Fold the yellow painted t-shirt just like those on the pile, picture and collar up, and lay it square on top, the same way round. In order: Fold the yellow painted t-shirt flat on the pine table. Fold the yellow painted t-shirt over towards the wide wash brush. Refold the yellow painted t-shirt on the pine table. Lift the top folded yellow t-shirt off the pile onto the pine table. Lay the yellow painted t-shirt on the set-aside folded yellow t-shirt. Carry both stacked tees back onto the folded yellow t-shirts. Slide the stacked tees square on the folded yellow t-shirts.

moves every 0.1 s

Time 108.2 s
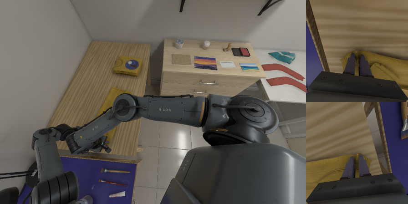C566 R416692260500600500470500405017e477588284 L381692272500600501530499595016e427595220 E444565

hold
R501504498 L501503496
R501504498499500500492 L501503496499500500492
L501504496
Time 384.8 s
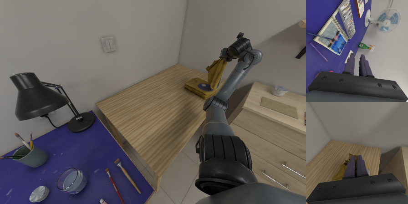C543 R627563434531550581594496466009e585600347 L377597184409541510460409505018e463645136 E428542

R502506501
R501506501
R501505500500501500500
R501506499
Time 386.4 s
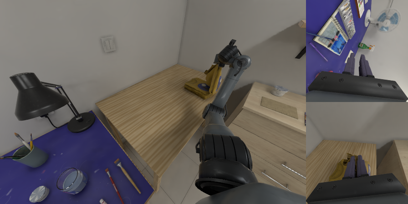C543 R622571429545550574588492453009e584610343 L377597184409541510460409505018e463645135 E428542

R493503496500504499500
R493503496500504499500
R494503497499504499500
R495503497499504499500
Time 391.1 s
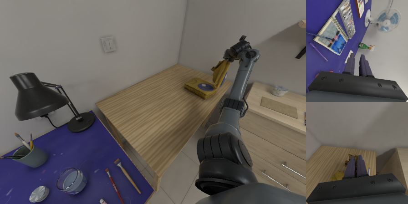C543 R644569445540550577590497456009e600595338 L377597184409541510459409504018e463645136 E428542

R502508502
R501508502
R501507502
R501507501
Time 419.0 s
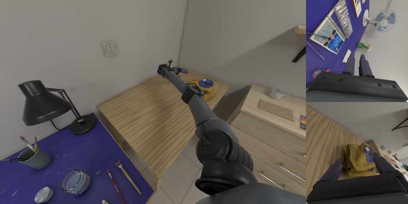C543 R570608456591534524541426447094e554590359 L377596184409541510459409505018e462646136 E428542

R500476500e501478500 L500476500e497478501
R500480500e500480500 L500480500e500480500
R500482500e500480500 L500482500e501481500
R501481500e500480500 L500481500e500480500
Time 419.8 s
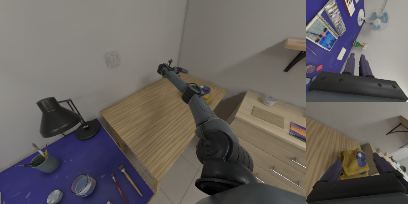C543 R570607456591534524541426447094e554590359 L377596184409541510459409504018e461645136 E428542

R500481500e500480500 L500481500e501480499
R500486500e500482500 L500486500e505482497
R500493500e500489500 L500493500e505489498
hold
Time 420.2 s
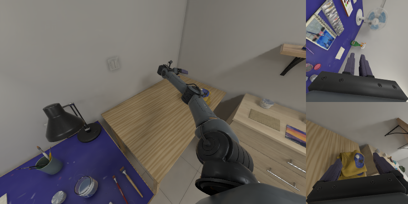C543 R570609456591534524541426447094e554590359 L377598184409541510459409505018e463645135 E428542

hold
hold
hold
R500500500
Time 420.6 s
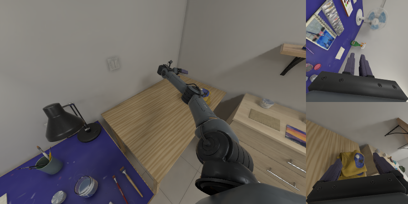C543 R570609456591534524541426447094e554589359 L377598184409541510459409505018e463645136 E428542

R501503497501499502500
R502503494502498505500
R504501492503498505500
R504500492504498506500
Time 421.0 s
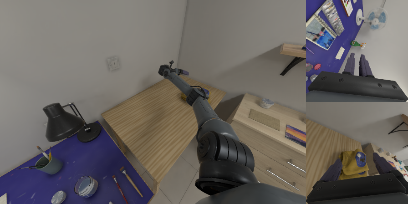C543 R571610454588538528548431446094e561592358 L377597184409541510459409505018e463645136 E428542

R504502492503498507500
R505502491503499506500
R505502491504499506500
R506502491504498507500
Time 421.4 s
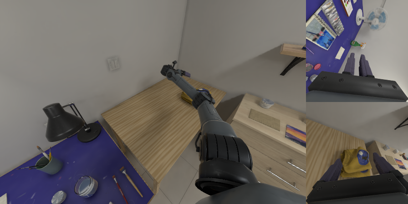C543 R572611450584544532555438444094e570597354 L377597184409541510459409504018e463645136 E428542

R506502490504498507500
R507502490504498507500e515516489
R507502490504498508500
R507502490504498508500
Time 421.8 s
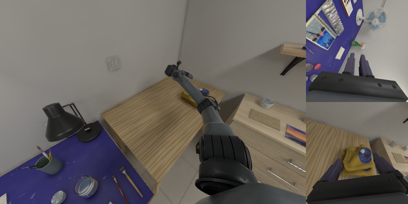C543 R575611446577551539564449442094e578604349 L377597184409541510459409504018e463645136 E428542

R507502489505498508500
R508503489505498508500
R508503489504498508500
R508502490504497509500
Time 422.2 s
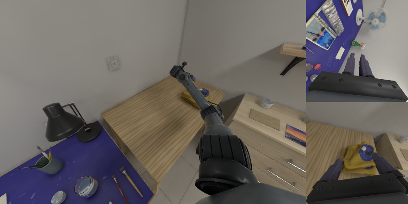C543 R579612440567558546572463441094e583612343 L377597184409541510459409505018e463645136 E428542

R509502490505497509500
R511503489505498509500
R511503489505497509500
R512502490506497509500
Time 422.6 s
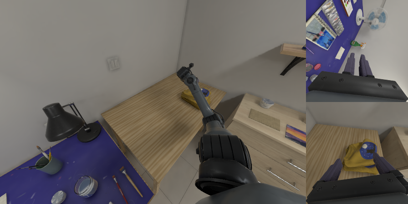C543 R583613435556563554579479443094e585621335 L377597184409541510459409505018e463645136 E428542

R513502490506499509500
R514503490507500510500
R514503490507501510500
R515503491507501510500
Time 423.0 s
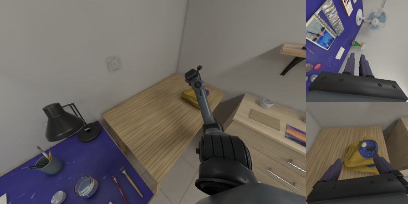C543 R589615431546564561581498441094e584631327 L377597184409541510459409505018e463645136 E428542

R516502492508501510500
R515502492507501510500
R509502495504500506500
R503501499
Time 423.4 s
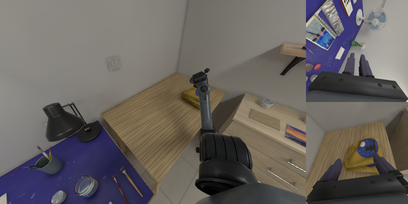C543 R594616428539564566580512441094e579638323 L377597184409541510460409505018e463645136 E428542

hold
hold
hold
hold
Re498498503
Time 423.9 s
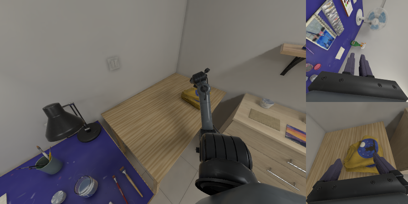C543 R594615428539564566580512441094e579638322 L377597184409541510460409505018e463645136 E428542

hold
Re496497506
Re495496509
hold
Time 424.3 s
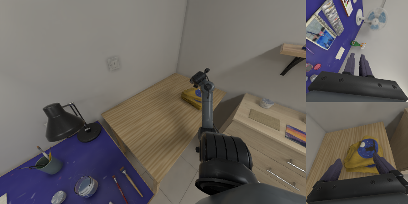C543 R594615428539563567580512441094e578637325 L377597184409541510460409504018e463645136 E428542

Re496495508
Re495493511
Re496493511
Re495493510
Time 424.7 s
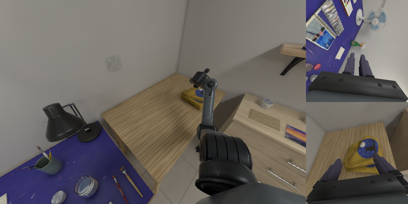C543 R594616428539563567580512441094e577634328 L377597184409541510460409505018e463645136 E428542

Re495493511
Re495492511
R506501498502500503500
R513502495505501508500e507502494
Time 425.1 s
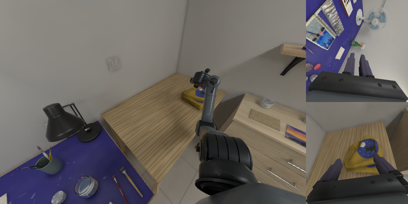C543 R595615428539563567580513441094e576632331 L377597184409541510460409504018e463645136 E428542

R518504492507501510500e512505488
R519505492507500511500e517508483
R519505493507500511500e517508480
R518504495508501510500e514509478
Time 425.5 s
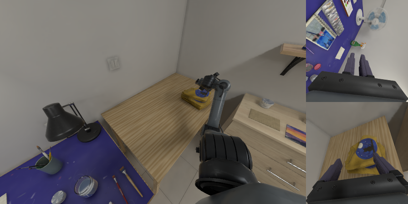C543 R603617424529561574576533444094e583634324 L377597184409541510460409505018e463645136 E428542

R518505495508501510500e510510479
R518506495508500510500e505510481
R518506496507500510500e502509483
R518507497507501510500e499509486
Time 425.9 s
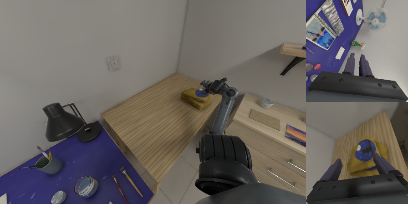C543 R611620422520555581568551448094e585639316 L377597184409541510460409505018e463645136 E428542

R518508498507501511500
R517509498506501511500
R516509499505502511500
R515510500505502511500
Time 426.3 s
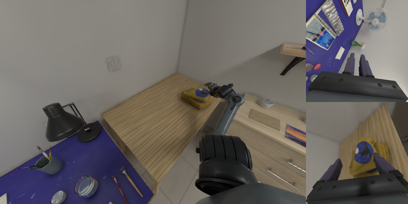C543 R619624421513550586557567452094e584641313 L377597184409541510459409505018e463645136 E428542

R515511500505501511500
R515511500505501511500
R514511500505502511500
R513511501505502511500
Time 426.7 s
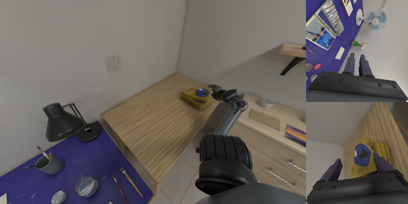C543 R626629421507545589544579457094e582643312 L377597184409541510459409505018e463645136 E428542

R513512502504501510500e496500503
R513512502504501510500
R512511502504502510500
R512511502504502509500
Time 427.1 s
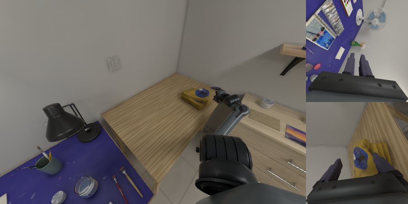C543 R631634422502539592530588462094e581642313 L377597184409541510460409504018e463645136 E428542

R511511502504501509500
R511510502504501509500
R511510502504501508500e508499495
R510510502504501508500e513499490
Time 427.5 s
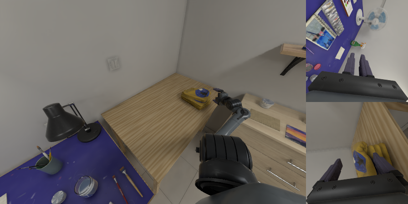C543 R636639423498533594517593468094e584642313 L377597184409541510459409504018e463645136 E428542

R510511501503501508500e511498492
R509509502503501508500e508497495
R508509502503501507500e507497496
R508509502503501507500e506497497
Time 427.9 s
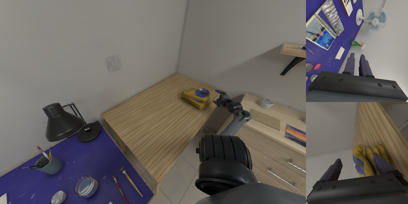C543 R640643424496528596505596473094e588640310 L377597184409541510460409505018e463645136 E428542

R506506501502501504500e504498498
hold
hold
R500500500500500500495
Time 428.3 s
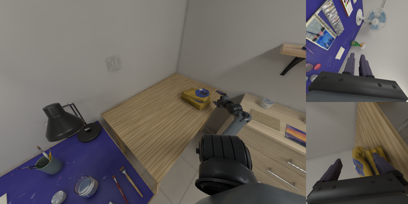C543 R642645424496526597501597474094e589640310 L377597184409541510460409504018e463645136 E428542

R500501501
R499501503502500500500e502500499
R498502505503500501500e503500498
R498503505502500501495e503499498
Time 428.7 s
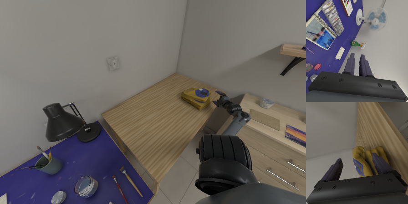C543 R641645425496523597501597477089e590640309 L377597184409541510459409505018e463645136 E428542

R499502505502500500491e503499499
R499501505503499500500
R499502505503499500500
R499502505503500500495
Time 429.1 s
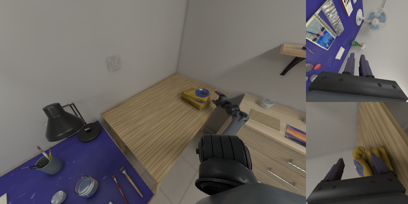C543 R641646427495520598501598480080e591639309 L377597184409541510459409505018e463645136 E428542

R498502505503500500500
R498502504503500500495
R498501504503500500500
R498502505502499500500
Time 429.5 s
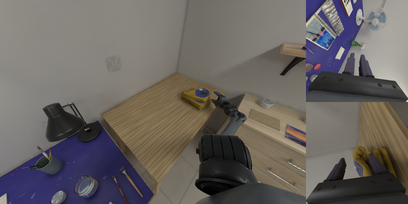C543 R640647430495515599501599485070e590639310 L377597184409541510459409505018e463645136 E428542

R498501505
R498500505
R497501505
R496501504
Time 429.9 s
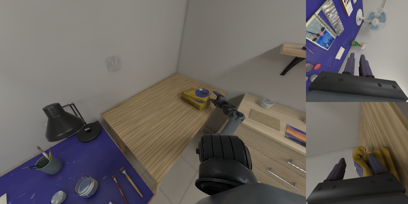C543 R639647432494514599501599486070e590638312 L377597184409541510459409504018e463645136 E428542

R497500504
R496501505
R496501505
R496501505
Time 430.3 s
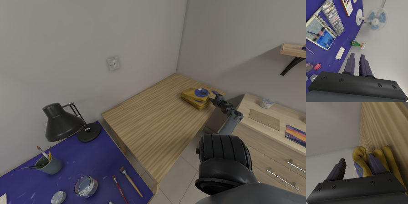C543 R638647434494514599501599486070e589638313 L377597184409541510459409504018e463645136 E428542

R497501504
R497501504
R496501505
R495501506
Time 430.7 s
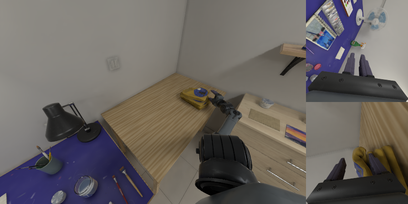C543 R637647436494514599501599486070e589637314 L377597184409541510459409505018e463645136 E428542

R495501505
R496501504
R497501504
R496501505
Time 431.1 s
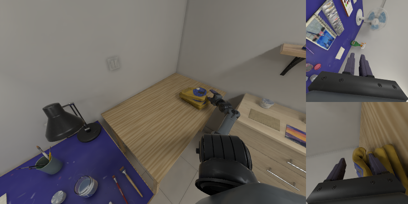C543 R635647438494514599501599486070e588637315 L377597184409541510459409505018e463645136 E428542

R496501505
R496501505
R496502504
R495502504
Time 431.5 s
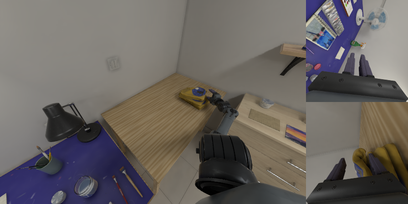C543 R634647440494514599501599486070e588637316 L377597184409541510459409504018e463645136 E428542

R495501504500500501500
R497501503
hold
hold
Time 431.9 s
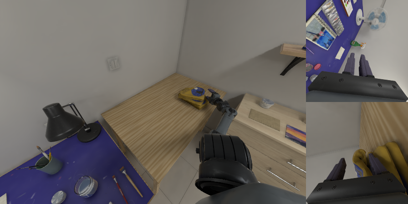C543 R633647441494514599501599486070e587637317 L377597184409541510459409505018e463645136 E428542

hold
R501499500499498500500
R502497500498495499500
R503495500497493499500
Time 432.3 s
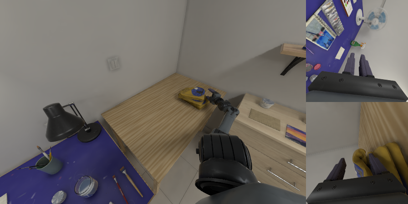C543 R633647441489516598502599484070e590634317 L377597184409541510460409505018e463645136 E428542

R503493501496492499500
R500494502496492499500
R497496503496492499500
R496499504496493499500
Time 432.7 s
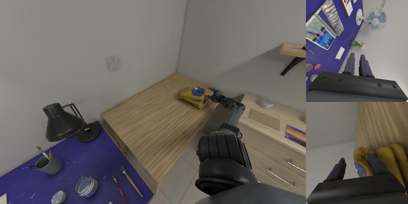C543 R633645442479522595505598479070e599624320 L377597184409541510459409504018e463645136 E428542

R496499504497494500500
R496500504497495500500
R496500504498496499500
hold
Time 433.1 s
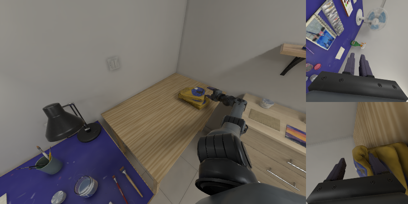C543 R631645444471526592508597476070e603614325 L377597184409541510459409504018e463645136 E428542

hold
hold
hold
hold
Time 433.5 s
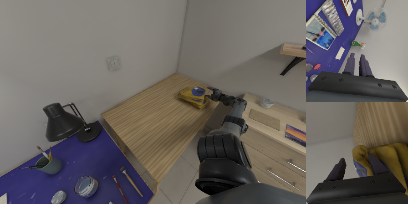C543 R631645444471526592508597476070e603613325 L377597184409541510459409505018e463645136 E428542

hold
R500501502
R499502504
R498501506
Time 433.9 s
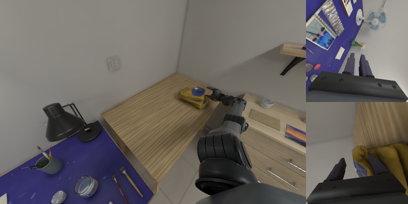C543 R631645445471526592508597476070e603611326 L377597184409541510460409505018e463645136 E428542

R497500507500501500500
R496500506
R496501504
R496500504
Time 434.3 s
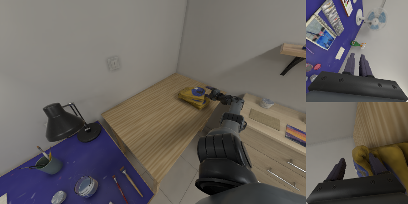C543 R629645448472526592508597476070e602611328 L377597184409541510460409505018e463645136 E428542

R495499504500501501500
R494498504
R494499502
R494499502501500500500
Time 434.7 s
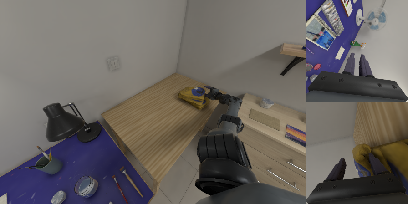C543 R627645449473525593507597476070e601614328 L377597184409541510460409505018e463645136 E428542

R494498503
R494497503500501500500
R494497502
R495498501
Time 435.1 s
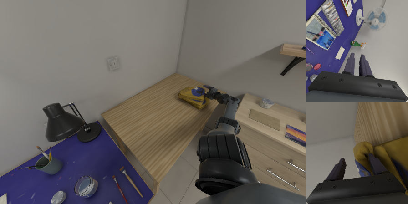C543 R624644450473525593506597476070e598618327 L377597184409541510460409504018e463645136 E428542

R495497502501500500500
R496497502
R496498501500501500500
hold
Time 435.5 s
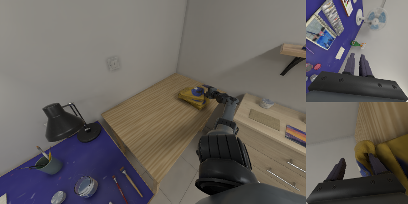C543 R622643451474524593506597476070e597621326 L377597184409541510459409504018e463645136 E428542

R499500500
hold
hold
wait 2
R500500500500500500490
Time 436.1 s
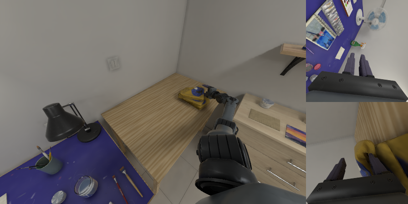C543 R622643451474525593506597476070e596621326 L377597184409541510459409505018e463645136 E428542

hold
hold
hold
hold
hold
